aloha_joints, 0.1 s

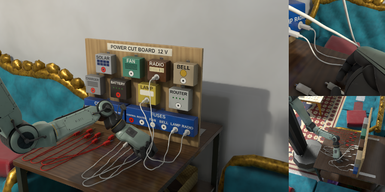R joints 16 15 82 -36 -70 90, 640 -266 16, 37 -6 -93, -7 -100 3, 5, tips 23 39 128, 24 74 131, 8 53 90, -13 48 80. Torso joints 645. Base. Camera -471 -949 694, 81 50 -31, 52 -85 -1
[0.271, 0.257, 1.427, -0.627, -1.230, 1.567, 0.05, 0.023, 0.039, 0.128, 0.024, 0.074, 0.131, 0.008, 0.053, 0.090, -0.013, 0.048, 0.080, 0.645, 0.000, 0.000, 0.000]

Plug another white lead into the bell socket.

[0.271, 0.257, 1.427, -0.626, -1.230, 1.566, 0.05, 0.023, 0.039, 0.129, 0.023, 0.073, 0.130, 0.008, 0.053, 0.090, -0.013, 0.048, 0.080, 0.645, 0.000, 0.000, 0.000]
